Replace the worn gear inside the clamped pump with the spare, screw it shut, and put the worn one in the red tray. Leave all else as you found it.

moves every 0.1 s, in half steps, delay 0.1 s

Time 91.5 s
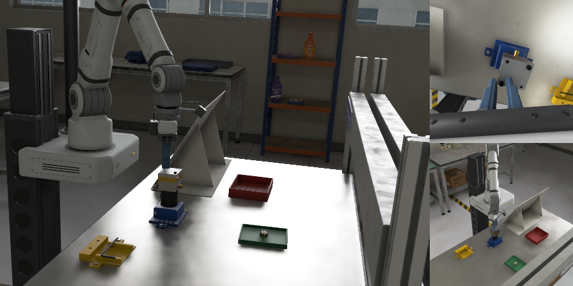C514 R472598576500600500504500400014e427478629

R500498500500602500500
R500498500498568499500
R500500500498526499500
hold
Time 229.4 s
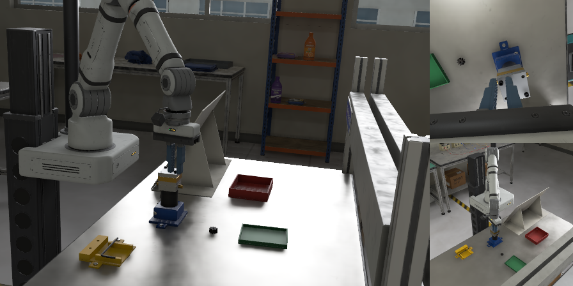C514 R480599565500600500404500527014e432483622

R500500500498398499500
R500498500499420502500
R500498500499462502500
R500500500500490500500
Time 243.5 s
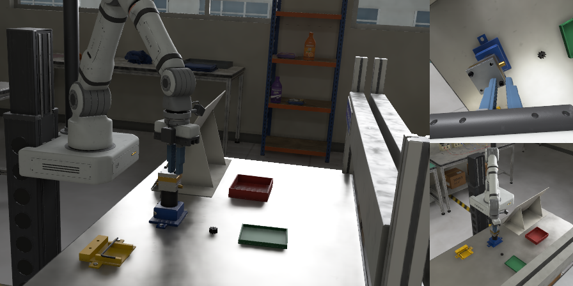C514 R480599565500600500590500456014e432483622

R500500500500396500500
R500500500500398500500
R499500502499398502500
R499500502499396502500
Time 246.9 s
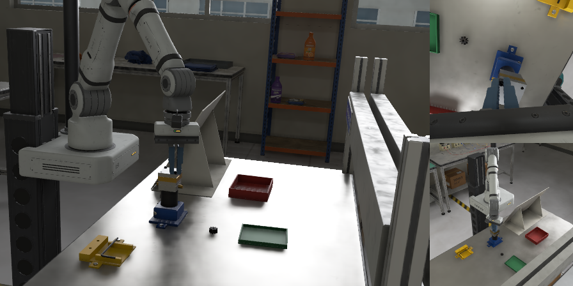C514 R480599565500600500401500483007e432483622

R499498502501604498500
R499498502500604500500
R499498502500604500500
R499498502501604498500
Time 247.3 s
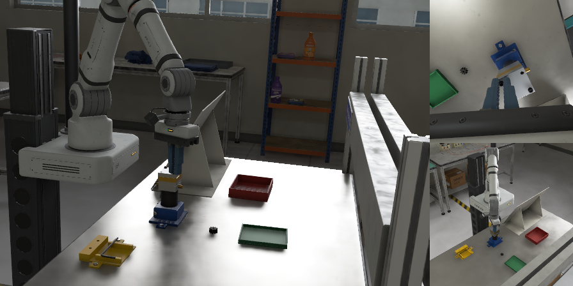C514 R480599565500600500424500565007e432483622

R499498502503604500500
R499498502502604501500
R499498502500604500500
R499498502501604498500
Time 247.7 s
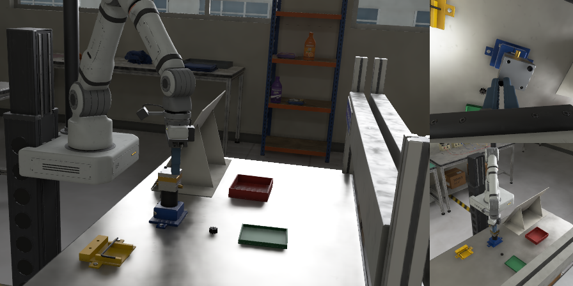C514 R480599565500600500492500600007e432483622

R499498502501604498500
R499500502502604501500
R499498502500604500500
R499498502501602498500
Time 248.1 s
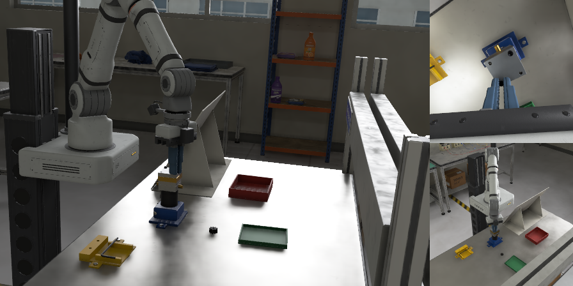C514 R480599565500600500565500576007e432483622

R499500502501602498500
R499500502501604498500
R499500502501604498500
R499500502501602498500
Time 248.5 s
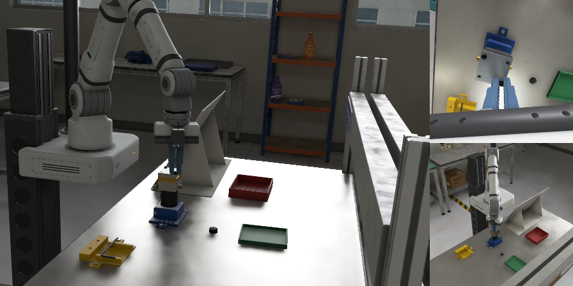C514 R480599565500600500600500508007e432483622

R499500502503602500500
R499500502502604501500
R499500502500604500500
R499500502500604500500
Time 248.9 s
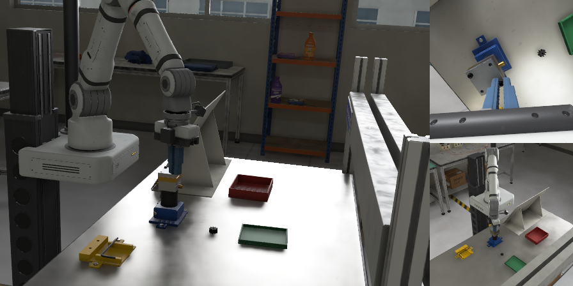C514 R480599565500600500576500436007e432483622

R499500502501604498500
R499500502501602498500
R499500502500602500500
R499500502500604500500
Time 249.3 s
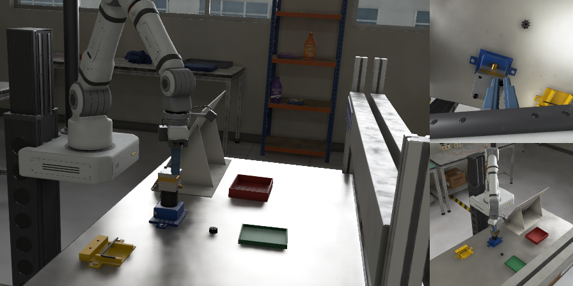C514 R480599565500600500509500400007e432483622

R499500502501604498500
R499500502501580498500
R499500502502538501500
hold
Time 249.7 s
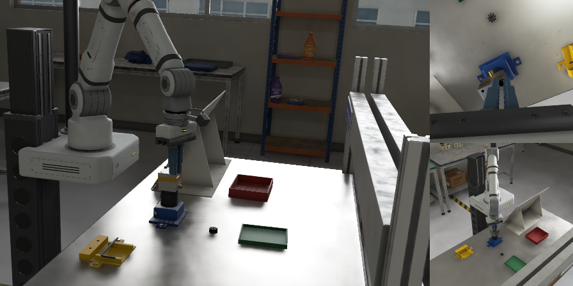C514 R480599565501600500441500419007e432483622

R499498502500500500500
hold
hold
R499498502500500500510
R499498502500500500507
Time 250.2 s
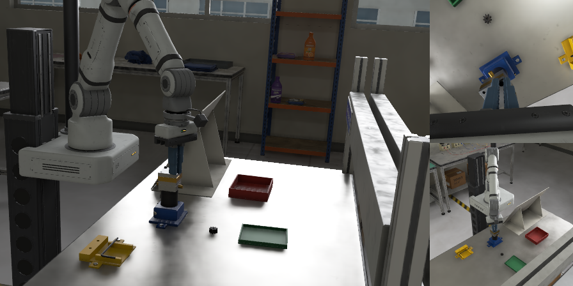C514 R480599565500600500438500422007e432483622

hold
hold
R501500498500476500500
R501500498500434500500
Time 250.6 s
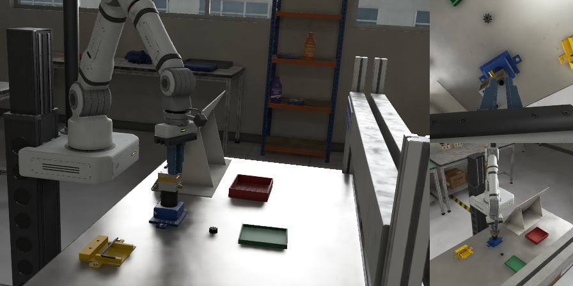C514 R479599565500600500439500420014e432483622

R500500500500406500500
R500500500500398500500
R500500500499396502500
R500500500499396502500
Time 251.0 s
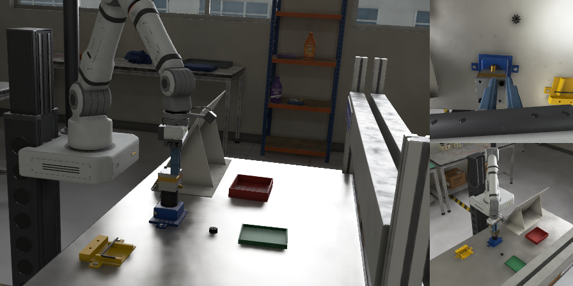C514 R480599565500600500504500400014e432483622

R500500500500398500500
R500500500500398500500
R500500500500396500500
R500500500499396502500
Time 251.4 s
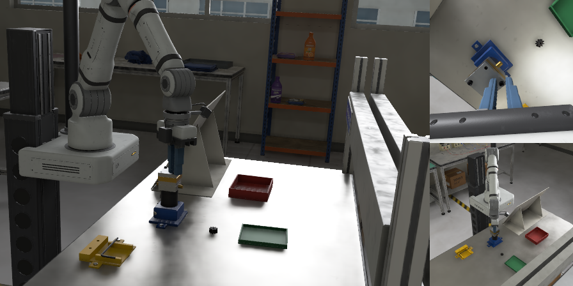C514 R480599565500600500573500432014e432483622

R498500499499398502500
R499498502500398500500
R499498502500396500500
R500500500500396500500
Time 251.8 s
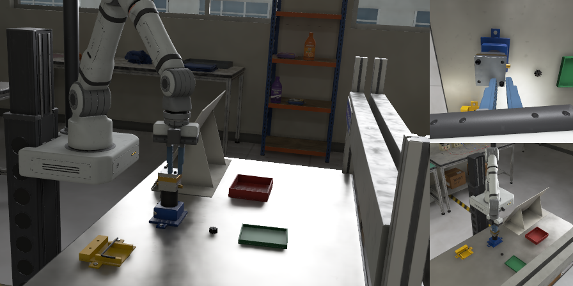C514 R479599565500600500600500503014e432483622

R501500498499396502500
R500500500499398502500
R500500500500398500500
R500500500500396500500
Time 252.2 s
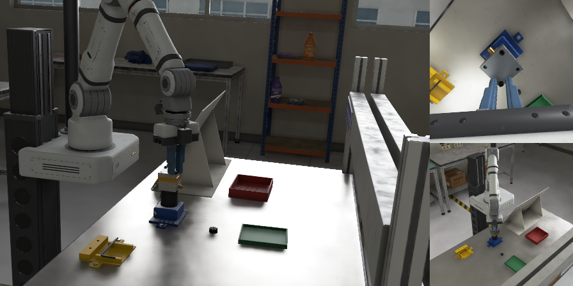C514 R479599565500600500569500573014e432483622

R500500500499396502500
R499498502499398502500
R500498500500398500500
R500500500500396500500
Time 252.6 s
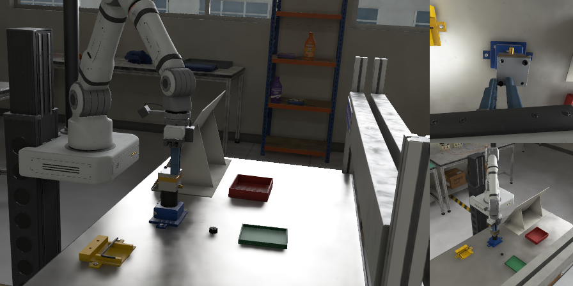C514 R479599565500600500498500600014e432483622

R500500500499396502500
R500500500499396502500
R500500500500398500500
R500500500500398500500
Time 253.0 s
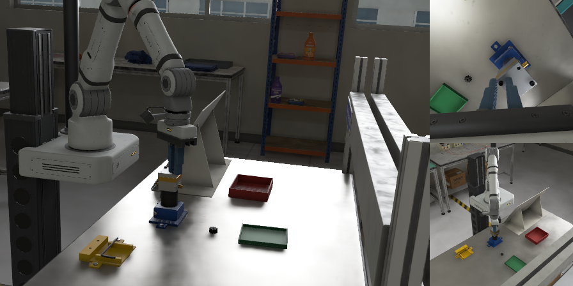C514 R480599565500600500428500569014e432483622

R500500500500396500500
R500500500500396500500
R498500499500398500500
R498498499500398500500
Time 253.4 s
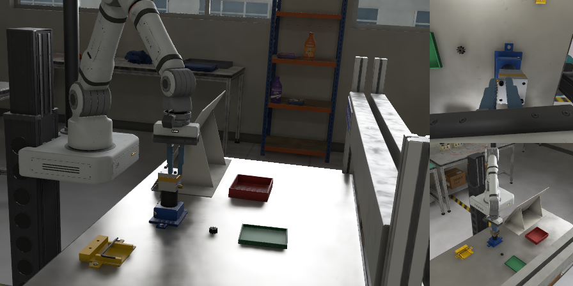C514 R480599565500600500400500498014e432483622

R500498500498420499500
R500500500498460499500
R499500502
hold
